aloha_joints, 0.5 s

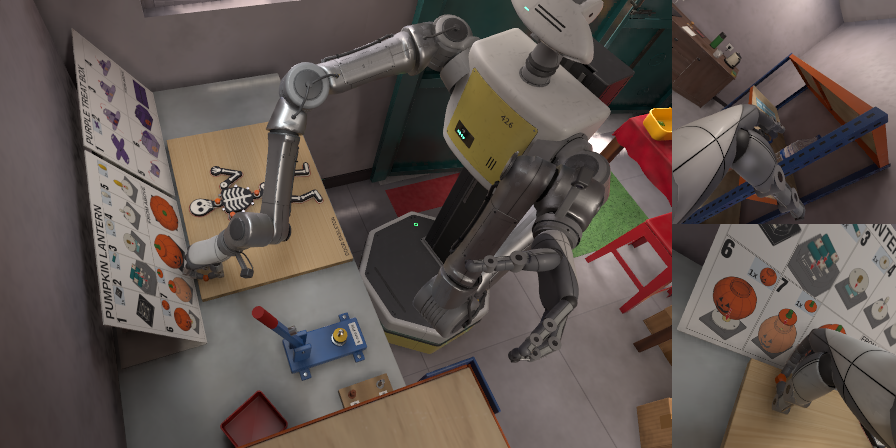R joints 86 25 -110 67 57 -58 108, 828 -101 23, 4 -2 -100, 90 -44 5, 0, tips 18 39 121, 19 64 123, 7 47 72, -11 44 64. L joints 64 18 12 136 -24 -116 91, 555 379 574, 99 -14 -3, -14 -99 8, 104, tips 9 10 133, 25 -112 135, 7 -113 135, -11 -113 131. Torso joints 690. Base. Camera 899 434 1108, -34 -40 -85, -85 51 11
[1.111, 0.321, 0.204, 2.370, -0.427, -2.016, 1.585, 1.00, 0.009, 0.010, 0.133, 0.025, -0.112, 0.135, 0.007, -0.113, 0.135, -0.011, -0.113, 0.131, 1.501, 0.437, -1.925, 1.173, 0.992, -1.012, 1.893, 0.00, 0.018, 0.039, 0.121, 0.019, 0.064, 0.123, 0.007, 0.047, 0.072, -0.011, 0.044, 0.064, 0.690, 0.000, 0.000, 0.000]

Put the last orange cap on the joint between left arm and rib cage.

[1.111, 0.321, 0.203, 2.371, -0.428, -2.017, 1.585, 1.00, 0.009, 0.010, 0.133, 0.025, -0.112, 0.135, 0.007, -0.113, 0.135, -0.011, -0.113, 0.131, 1.547, 0.477, -1.936, 1.244, 1.016, -1.025, 1.901, 0.00, 0.018, 0.042, 0.121, 0.020, 0.060, 0.122, 0.007, 0.048, 0.069, -0.011, 0.046, 0.061, 0.691, 0.000, 0.000, 0.000]
